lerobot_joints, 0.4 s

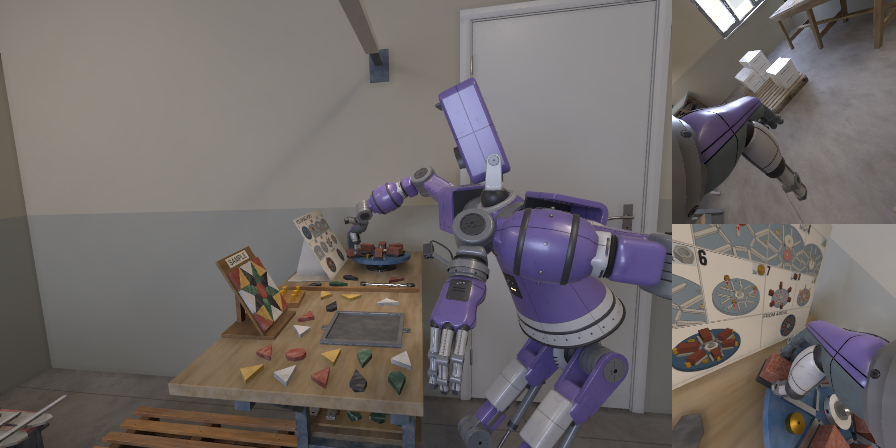R joints 26 111 -34 75 83 -45 76, 353 -740 93, 0 0 -100, 17 -98 0, 27, tips 15 24 124, 24 67 125, 7 67 125, -10 43 56. L joints 132 91 -94 129 59 -95 84, 415 423 158, 0 0 -100, -64 -77 0, 96, tips 15 12 123, 21 -106 124, 4 -106 125, -13 -107 122. Torso joints 397. Base. Camera 662 984 480, -13 -98 -15, -99 14 -5
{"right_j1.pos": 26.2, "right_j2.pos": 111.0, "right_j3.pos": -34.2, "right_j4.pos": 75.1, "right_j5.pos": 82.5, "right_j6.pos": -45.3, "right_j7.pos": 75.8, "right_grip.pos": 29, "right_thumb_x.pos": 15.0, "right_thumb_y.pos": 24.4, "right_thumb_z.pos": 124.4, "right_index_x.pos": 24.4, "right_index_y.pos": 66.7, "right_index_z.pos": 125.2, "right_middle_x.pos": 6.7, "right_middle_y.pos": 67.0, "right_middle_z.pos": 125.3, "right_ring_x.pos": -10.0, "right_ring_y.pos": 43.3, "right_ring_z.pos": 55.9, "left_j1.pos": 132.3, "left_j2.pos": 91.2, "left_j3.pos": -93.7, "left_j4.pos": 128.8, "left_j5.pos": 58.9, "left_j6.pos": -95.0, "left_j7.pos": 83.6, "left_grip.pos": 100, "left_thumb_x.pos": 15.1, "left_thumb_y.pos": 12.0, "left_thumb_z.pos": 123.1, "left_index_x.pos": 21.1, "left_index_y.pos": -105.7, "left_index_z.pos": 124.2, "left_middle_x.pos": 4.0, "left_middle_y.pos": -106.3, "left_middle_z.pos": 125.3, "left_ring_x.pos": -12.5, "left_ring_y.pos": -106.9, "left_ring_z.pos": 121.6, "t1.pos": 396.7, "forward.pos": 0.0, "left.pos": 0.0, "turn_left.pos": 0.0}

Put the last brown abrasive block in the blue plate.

{"right_j1.pos": 28.5, "right_j2.pos": 112.1, "right_j3.pos": -38.4, "right_j4.pos": 76.3, "right_j5.pos": 83.5, "right_j6.pos": -43.5, "right_j7.pos": 75.8, "right_grip.pos": 13, "right_thumb_x.pos": 16.6, "right_thumb_y.pos": 47.3, "right_thumb_z.pos": 117.5, "right_index_x.pos": 22.3, "right_index_y.pos": 55.0, "right_index_z.pos": 121.6, "right_middle_x.pos": 6.0, "right_middle_y.pos": 56.2, "right_middle_z.pos": 121.4, "right_ring_x.pos": -10.0, "right_ring_y.pos": 43.4, "right_ring_z.pos": 55.9, "left_j1.pos": 132.4, "left_j2.pos": 91.2, "left_j3.pos": -93.7, "left_j4.pos": 128.8, "left_j5.pos": 58.9, "left_j6.pos": -95.0, "left_j7.pos": 83.6, "left_grip.pos": 100, "left_thumb_x.pos": 15.1, "left_thumb_y.pos": 12.0, "left_thumb_z.pos": 123.1, "left_index_x.pos": 21.1, "left_index_y.pos": -105.7, "left_index_z.pos": 124.2, "left_middle_x.pos": 4.0, "left_middle_y.pos": -106.3, "left_middle_z.pos": 125.3, "left_ring_x.pos": -12.5, "left_ring_y.pos": -106.9, "left_ring_z.pos": 121.6, "t1.pos": 396.6, "forward.pos": 0.0, "left.pos": 0.0, "turn_left.pos": 0.0}
